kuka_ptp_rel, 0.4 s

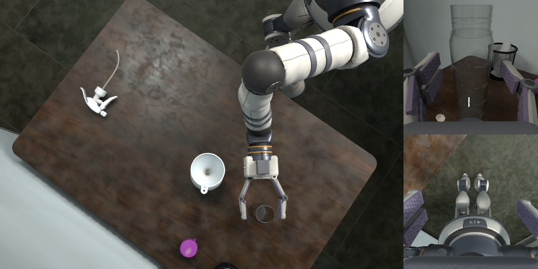R joints 156 9 92 85 -43 -101 82, 281 17 343, 0 0 -100, 0 -100 0, 120. L joints 137 11 -22 124 60 77 11, 311 579 125, 14 99 -4, 99 -14 0, 84. Torso joints 401. Camera 464 516 1252, -3 -14 -99, -99 16 0

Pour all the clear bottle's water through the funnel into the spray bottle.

L: PTP_REL {A1 -0.06, A2 0.53, A3 -0.68, A4 -0.63, A5 -0.73, A6 -0.48, A7 -0.16}
